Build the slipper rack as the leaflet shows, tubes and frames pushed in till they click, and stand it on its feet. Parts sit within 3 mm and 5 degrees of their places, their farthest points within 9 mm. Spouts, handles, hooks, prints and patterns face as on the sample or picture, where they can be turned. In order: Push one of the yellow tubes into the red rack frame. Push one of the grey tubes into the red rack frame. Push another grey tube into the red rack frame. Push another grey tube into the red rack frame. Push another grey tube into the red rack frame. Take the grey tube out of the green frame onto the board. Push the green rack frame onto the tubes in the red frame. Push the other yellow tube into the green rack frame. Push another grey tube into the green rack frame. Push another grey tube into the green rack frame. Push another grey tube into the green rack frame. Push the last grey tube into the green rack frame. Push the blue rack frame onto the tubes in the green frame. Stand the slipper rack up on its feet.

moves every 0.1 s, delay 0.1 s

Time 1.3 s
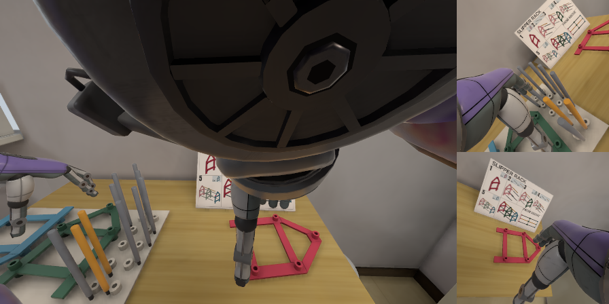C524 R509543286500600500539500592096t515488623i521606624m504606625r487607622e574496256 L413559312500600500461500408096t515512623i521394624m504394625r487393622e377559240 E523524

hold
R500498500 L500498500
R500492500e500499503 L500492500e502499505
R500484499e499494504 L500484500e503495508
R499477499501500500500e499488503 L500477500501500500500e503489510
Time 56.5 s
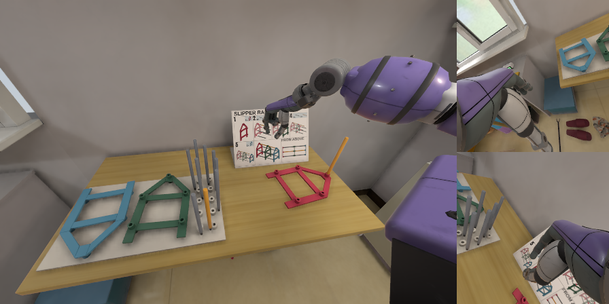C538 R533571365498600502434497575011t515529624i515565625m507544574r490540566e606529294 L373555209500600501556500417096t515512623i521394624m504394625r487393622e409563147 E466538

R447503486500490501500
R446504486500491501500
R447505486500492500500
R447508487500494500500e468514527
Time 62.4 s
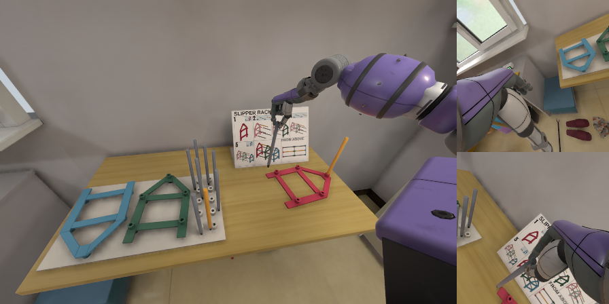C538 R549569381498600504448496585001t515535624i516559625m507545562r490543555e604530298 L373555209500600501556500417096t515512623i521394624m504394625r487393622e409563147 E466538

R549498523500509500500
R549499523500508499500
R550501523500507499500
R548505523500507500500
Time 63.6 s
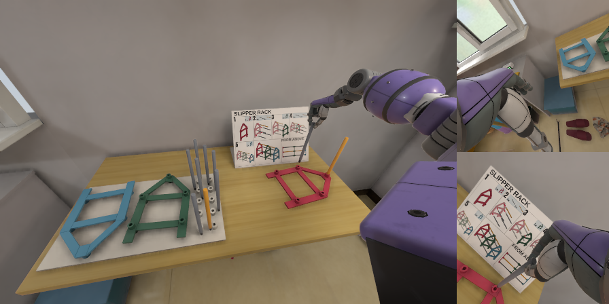C538 R587581400499600504464496593001t515535624i516559625m507545562r490543555e599535302 L373555209500600501556500417096t515512623i521394624m504394625r487393622e409563147 E466538

R500506500
hold
hold
hold
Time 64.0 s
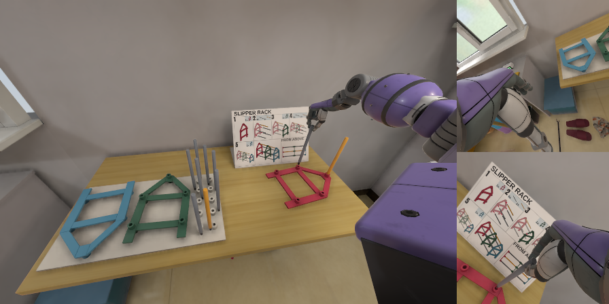C538 R587584400499600504464496593001t515535624i516559625m507545562r490543555e600535302 L373555209500600501556500417096t515512623i521394624m504394625r487393622e409563147 E466538

R501500500t502510497i501491497
R502502500
R502505499
R501506499
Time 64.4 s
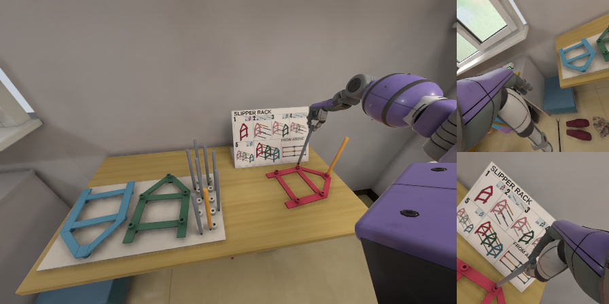C538 R588584400499600504464496593001t516535624i516559625m507545562r490543555e600535302 L373555209500600501556500417096t515512623i521394624m504394625r487393622e409563147 E466538

R501505500
R500505500
R500505500
R500506500
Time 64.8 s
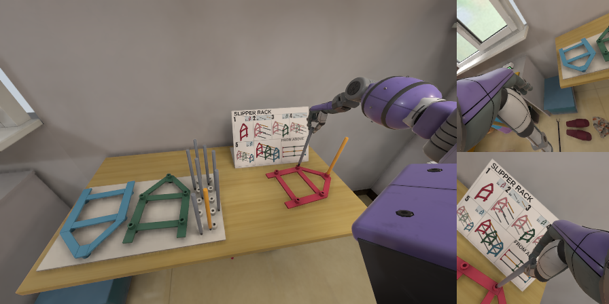C538 R588586399499600504464496593001t516535624i516559625m507545562r490543555e600535302 L373555209500600501556500417096t515512623i521394624m504394625r487393622e409563147 E466538

R500506500
R499506501
R499505501
R499505501
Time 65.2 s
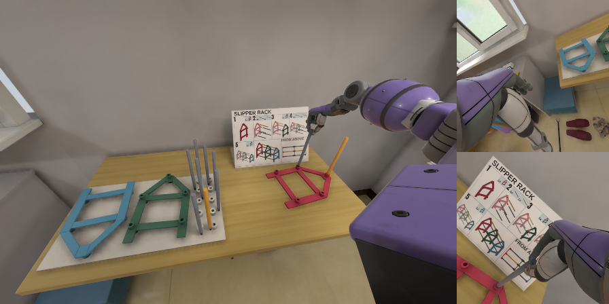C538 R588589400499600504464496593001t516535624i516559625m507545562r490543555e599536302 L373555209500600501556500417096t515512623i521394624m504394625r487393622e409563147 E466538

R500504501
hold
hold
hold
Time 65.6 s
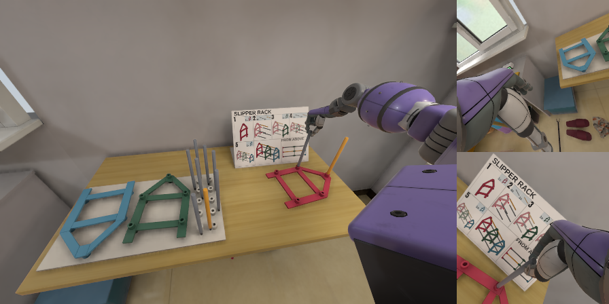C538 R588590400499600504464496593001t516535624i516559625m507545562r490543555e599537303 L373555209500600501556500417096t515512623i521394624m504394625r487393622e409563147 E466538

R500501500t502516494i502486495m500500501r500500501
R500503500t503524489i504477490
R500505499t504526489i505475489
R500507499t503525489
R501509499
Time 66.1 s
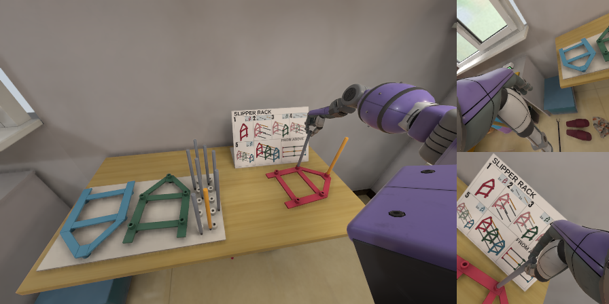C538 R588591400499600505465495593000t516537623i516559625m507545563r490543556e599537303 L373555209500600501556501417096t515512623i521394624m504394625r487393622e409563147 E466538

R501511500499500500500
R501512500m500500499
R500514499
R500516499
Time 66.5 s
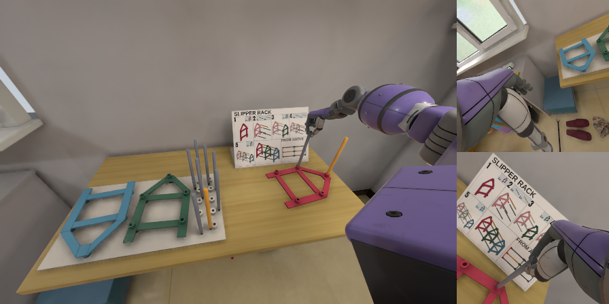C538 R588592400498600505465495593000t516538623i516559625m507545563r490543556e599537303 L373556209500600501556500417096t515512623i521394624m504394625r487393622e409563147 E466538

R500515499
R500514499
R500514499
R500516499
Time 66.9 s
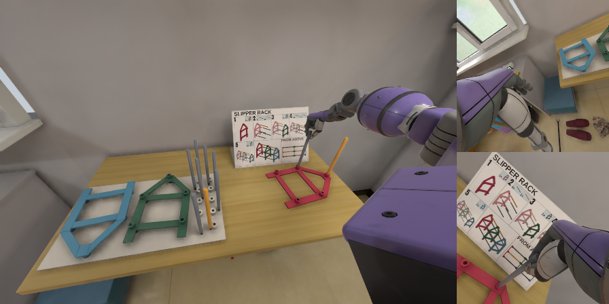C538 R588595400498600505465495593000t516538623i516559625m507545562r490543556e599538303 L373556209500600501556500417096t515512623i521394624m504394625r487393622e409563147 E466538

R501516499
R500515498
R500514498
R500515498t502523490i505474488
